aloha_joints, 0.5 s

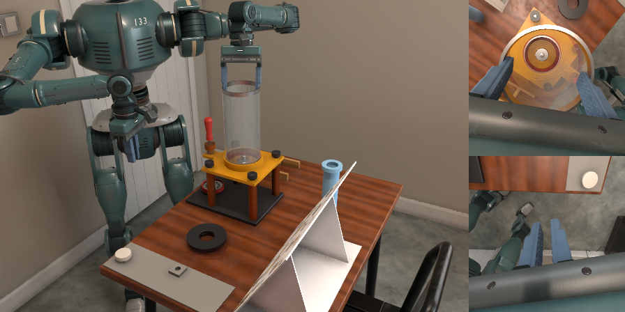R joints 78 18 -84 101 -101 94 22, 406 -11 264, 0 0 -100, 87 -50 0, 12. L joints 114 89 -96 136 -83 89 25, 334 314 395, 25 -10 -96, -38 -92 0, 84. Torso joints 492. Base. Camera 1491 34 818, -86 19 -47, 23 97 -4
[1.997, 1.561, -1.669, 2.373, -1.445, 1.546, 0.436, 0.76, 1.358, 0.314, -1.473, 1.765, -1.766, 1.642, 0.386, 0.11, 0.492, 0.000, 0.000, 0.000]

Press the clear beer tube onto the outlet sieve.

[2.002, 1.559, -1.661, 2.366, -1.432, 1.555, 0.424, 0.67, 1.357, 0.313, -1.474, 1.763, -1.768, 1.640, 0.386, 0.11, 0.493, 0.000, 0.000, 0.000]
